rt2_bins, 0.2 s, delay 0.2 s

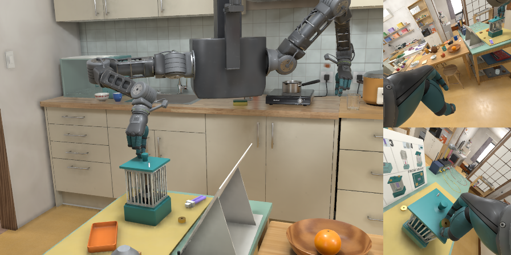R 458 -404 232, -2 -1 -100, 95 -32 -2, 11, tips 16 28 124, 15 63 125, 7 45 63, -10 42 56. L -18 546 332, -2 -17 -98, -99 17 -1, 23, tips 15 -20 124, 15 -73 125, 7 -43 74, -10 -40 66. Base. Camera 1830 -353 644, -97 9 -23, 10 99 -3

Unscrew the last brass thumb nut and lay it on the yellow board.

0 128 128 129 128 128 128 255 128 127 129 129 129 129 128 128 128 128 129 127 128 128 128 128 128 128 193 128 128 128 128 128 128 128 128 128 128 128 128 128 128 128
